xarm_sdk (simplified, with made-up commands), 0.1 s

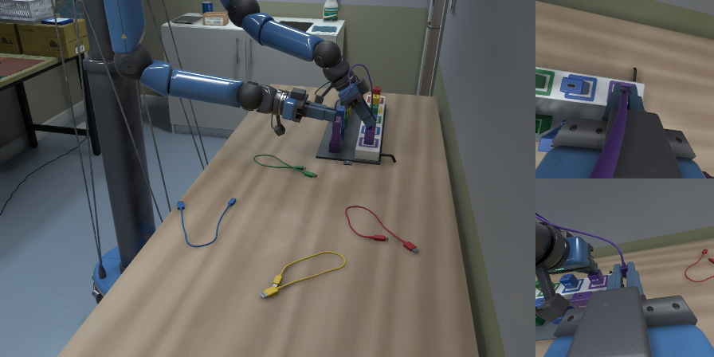R 597 -142 1008, 99 0 -14, 0 -100 0, 12. L 696 -32 958, 60 -1 -80, -2 -100 0, 16. Base. Camera 725 -1372 1478, -21 85 -48, 97 24 0
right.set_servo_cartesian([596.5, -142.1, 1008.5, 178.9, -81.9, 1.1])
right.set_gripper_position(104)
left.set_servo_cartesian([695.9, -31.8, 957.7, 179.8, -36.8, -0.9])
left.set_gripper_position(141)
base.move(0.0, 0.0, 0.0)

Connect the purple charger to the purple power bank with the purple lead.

right.set_servo_cartesian([595.9, -142.0, 1008.7, 179.9, -81.8, 0.1])
right.set_gripper_position(0)
left.set_servo_cartesian([695.6, -31.7, 959.3, 179.8, -37.0, -0.8])
left.set_gripper_position(291)
base.move(0.2, -0.1, 0.0)
